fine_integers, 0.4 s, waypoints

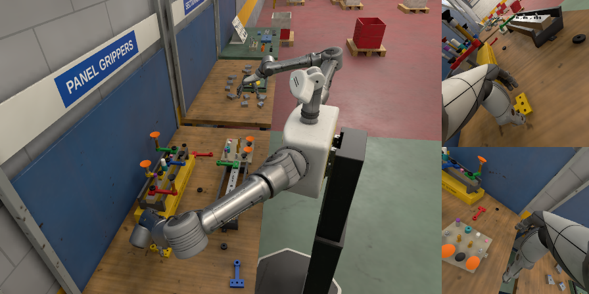R 501 -549 333, 0 0 -100, 98 20 0, 104, tips 9 -10 133, 25 112 135, 7 113 135, -11 113 131. L 523 406 50, 0 -1 -100, -17 98 -1, 67, tips 12 -9 134, 25 -92 136, 7 -93 135, -11 -43 71. Base. Camera -73 989 1134, 37 -72 -58, -90 -42 -5
50096,-54937,33307,-19865,-24326,17,10370,875,-1001,13306,2487,11227,13491,650,11270,13533,-1136,11314,13133,52265,40572,4976,2733,-31288,158,6678,1183,-942,13407,2519,-9227,13563,716,-9253,13513,-1063,-4335,7148,0,0,0

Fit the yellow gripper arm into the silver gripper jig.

50096,-54964,33301,-19858,-24317,17,10370,877,-993,13308,2491,11222,13493,655,11266,13535,-1140,11305,13136,52592,40643,1709,2602,-31314,59,6705,1201,-952,13407,2519,-9242,13563,717,-9238,13510,-1063,-4335,7157,-5,-2,2
